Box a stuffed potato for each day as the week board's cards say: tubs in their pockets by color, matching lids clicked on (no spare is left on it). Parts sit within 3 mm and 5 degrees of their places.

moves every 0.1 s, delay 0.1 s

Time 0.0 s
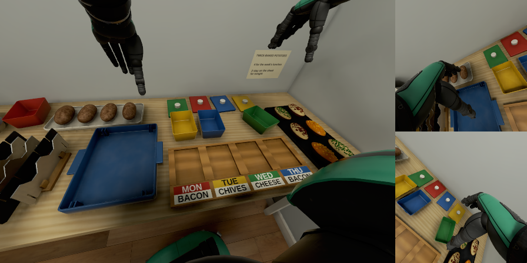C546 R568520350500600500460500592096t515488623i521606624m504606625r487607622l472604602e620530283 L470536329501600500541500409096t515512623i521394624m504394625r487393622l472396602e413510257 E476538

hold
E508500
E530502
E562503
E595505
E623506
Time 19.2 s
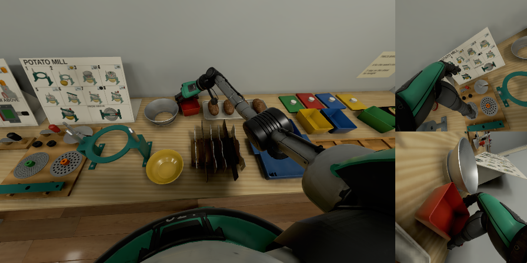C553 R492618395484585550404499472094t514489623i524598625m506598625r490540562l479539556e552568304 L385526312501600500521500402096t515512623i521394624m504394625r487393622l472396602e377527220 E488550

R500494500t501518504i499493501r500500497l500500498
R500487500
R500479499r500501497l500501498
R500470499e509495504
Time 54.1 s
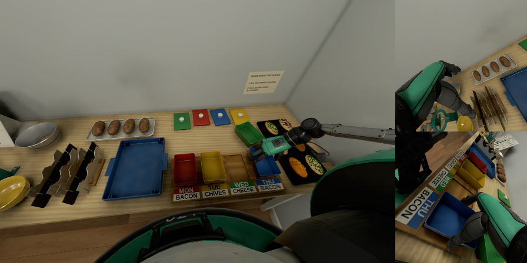C551 R581634319500600501400500491096t515489623i524605625m506604626r490543556l478541551e629534264 L384528316501600500521500402096t515512623i521394624m504394625r487393622l472396602e378535229 E488550

R500489500
R500480501t500499500m500501500
R499471503500499500500r500500503l501498503
R498473511500497500500i500501500r500499504l500498505
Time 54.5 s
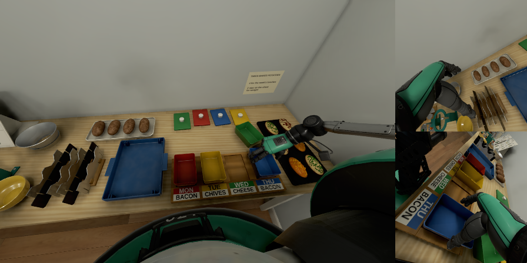C551 R581630319500600502400500491096t515489623i524604625m506604626r490543556l478541551e628529265 L384528316501600500521500402096t515512623i521394624m504394625r487393622l472396602e378535229 E488550

R496486524500494500500r500498507l500499504
R498498533500492500500m500501500r500499504l500500502e498576493
R500504539499492500500r500500503l500500502e484586505
R497505546500490500500r500500502
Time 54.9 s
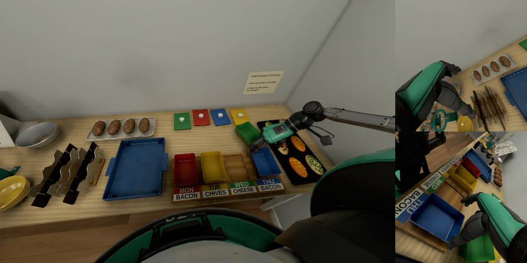C551 R580623330499600501402500482096t515488623i524605625m506605626r490541562l478540556e626550265 L384528316501600500521500402096t515512623i521394624m504394625r487393622l472396602e378535230 E488550

R493506549500489499500
R492507551500488498500r500500502l501500502
R493506548501489499500r500499501
R495505542501490499500r500499501
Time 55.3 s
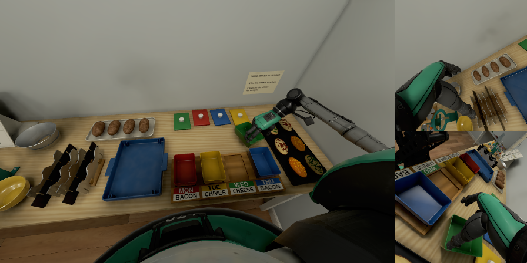C551 R578626348500600500405500468096t515488623i524605625m506605626r490541564l478539558e612565279 L384528316501600500521500402096t515512623i521394624m504394625r487393622l472396602e378535229 E488550

R497506532501492499500r500499501l500500501
R498508521501495499500
R500507512501497499500
hold
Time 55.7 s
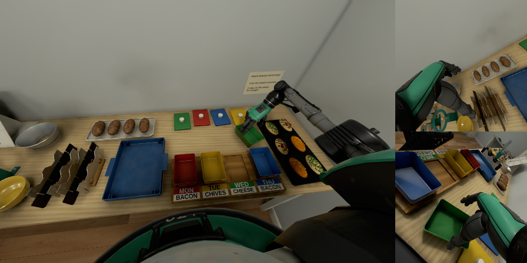C551 R576629361500600499410499457096t515488623i524605625m506605626r490540566l479539559e596566295 L384528316501600500521500402096t515512623i521394624m504394625r487393622l472396602e378535229 E488550

R500500501
hold
hold
R500503499
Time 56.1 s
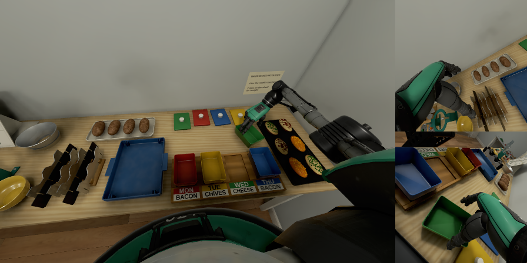C551 R576630363500600500410500456096t515488623i524605625m506605626r490540566l479539559e594565297 L384528316501600500521500402096t515512623i521394624m504394625r487393622l472396602e378535229 E488550

R499509498
R498513498
R499514499
R499513500
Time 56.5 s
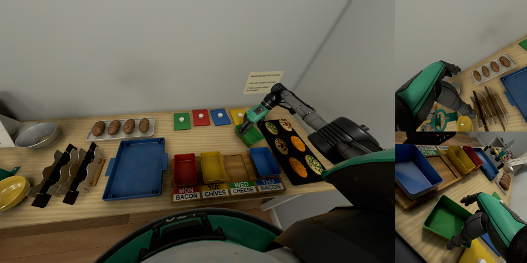C551 R576633362500600500410500456096t515488623i524605625m506605626r490540566l479539559e593566297 L384528316501600500521500402096t515512623i521394624m504394625r487393622l472396602e378535229 E488550

R500510500
R500506500
R500502500
hold
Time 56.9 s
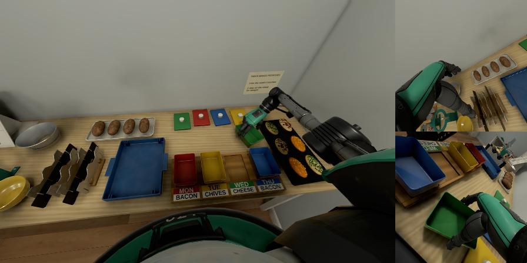C551 R575638362500600500410500456096t515488623i524605625m506605626r490540566l479539559e591567298 L384528316501600500521500402096t515512623i521394624m504394625r487393622l472396602e378535229 E488550

hold
Rt500503501i500495501m500498500
Rt500504502i500493501m500496500
Ri500495500
Rt500499500i500501500m500496500
Rm500496500
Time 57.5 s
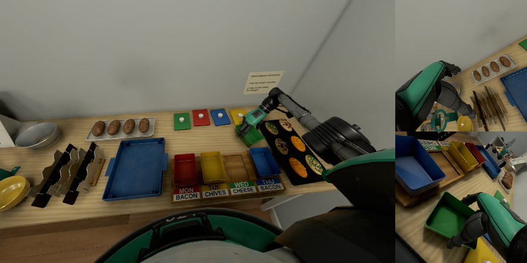C551 R575638362500600500410500456096t515490624i524600625m506602626r490540566l479539559e591567298 L384528316501600500521500402096t515512623i521394624m504394625r487393622l472396602e378535229 E488550

Rm500496500
Rm500496499
Rt500506502i500498501m500500499
Rt500513503i500495501m500499500r500500499l500500499
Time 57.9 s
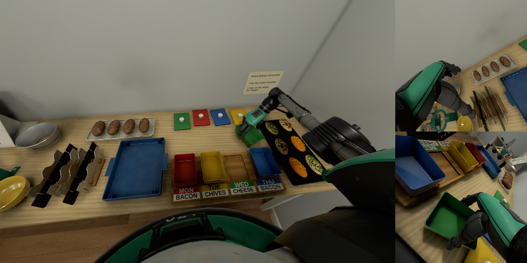C551 R575638362500600500410500456096t515488623i524602625m506598625r490540566l479539559e591567298 L384528316501600500521500402096t515512623i521394624m504394625r487393622l472396602e378535229 E488550

Rt500518504i500493502m500495501r500500497l501500497
Rt500518504i499491502m500492501
Rt500516503m500491501r500500497
R500499500m500491500r500500497l501500498
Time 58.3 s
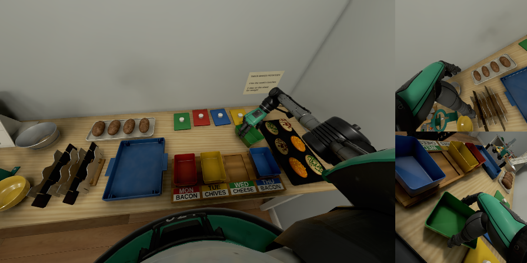C551 R575638362500600500410501456094t515491624i524602625m506599625r490540563l479539557e591567298 L384528316501600500521500402096t515512623i521394624m504394625r487393622l472396602e378535229 E488550

R500496500m500492500l500500498
R500490500r500500497l500500498
R500480499r500500497l500500498
R500471498
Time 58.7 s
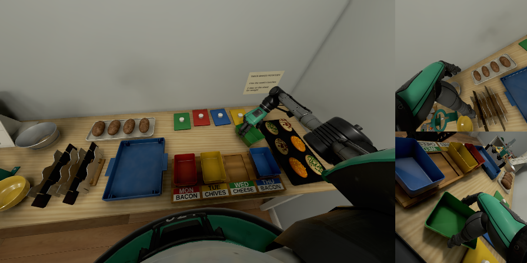C551 R575636362500600500410500456093t515491624i523601626m506599625r490540560l479539555e592567297 L384528316501600500521500402096t515512623i521394624m504394625r487393622l472396602e378535229 E488550

R498462496499501501500r500501498l500501498
R494460489499503501500e525493485
R486473473500506500500
R478489457500509500500i500492502r499501499l500501499
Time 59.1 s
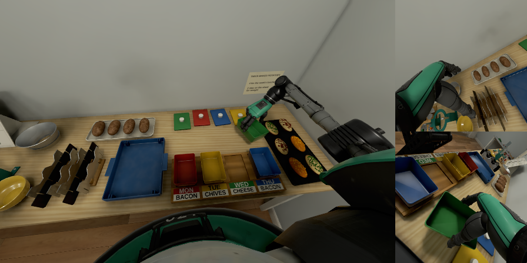C551 R574621360500600500409500458093t515491624i523601626m506599625r491541558l479540552e601564292 L384528316501600500521500402096t515512623i521394624m504394625r487393622l472396602e378535229 E488550

R473498450499510501500
R472499449499510501500
R473500449499510501500t500515503r500501499l500501499
R473501450499511501500
